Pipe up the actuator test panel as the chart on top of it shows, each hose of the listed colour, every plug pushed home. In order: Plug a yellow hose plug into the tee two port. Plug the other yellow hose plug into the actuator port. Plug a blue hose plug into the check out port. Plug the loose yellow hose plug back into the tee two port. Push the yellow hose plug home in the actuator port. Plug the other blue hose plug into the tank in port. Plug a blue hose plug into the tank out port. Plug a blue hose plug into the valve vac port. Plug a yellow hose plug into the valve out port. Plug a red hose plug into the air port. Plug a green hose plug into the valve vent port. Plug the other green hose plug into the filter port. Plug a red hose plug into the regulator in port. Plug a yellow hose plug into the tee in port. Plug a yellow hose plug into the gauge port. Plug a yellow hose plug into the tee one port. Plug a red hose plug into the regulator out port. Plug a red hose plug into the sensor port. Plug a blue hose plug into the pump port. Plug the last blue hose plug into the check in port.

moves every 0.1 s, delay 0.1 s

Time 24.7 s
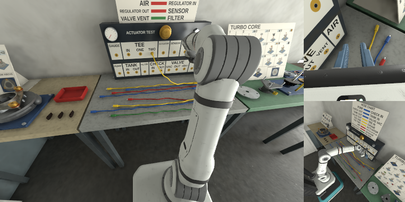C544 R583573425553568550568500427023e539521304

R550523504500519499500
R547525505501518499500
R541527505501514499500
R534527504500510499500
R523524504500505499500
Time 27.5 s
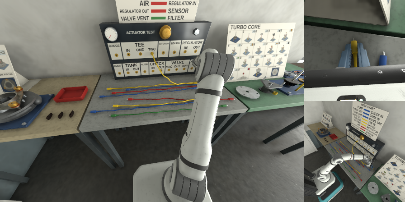C544 R618605430569567528538500407012e552537329

R498477499
R491466498500497500500
R483463497500493500500
R473463495500488500500
R465467494500484500500
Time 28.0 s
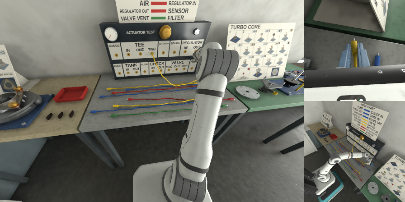C544 R613591429567567533544500410012e550533323

R459472493500482500500
R457476492500482501500
R456479492500482501500
R455481492500481501500
R455482492500481500500
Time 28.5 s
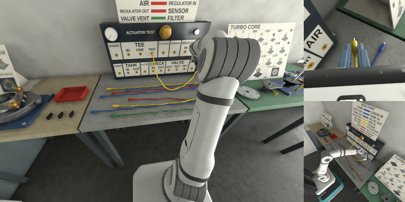C544 R591577425553566553571500429012e542522306

R455482492500481500500
R455483492499482500500
R454482492499482501500
R454483493500481501500
R455482493500481501500
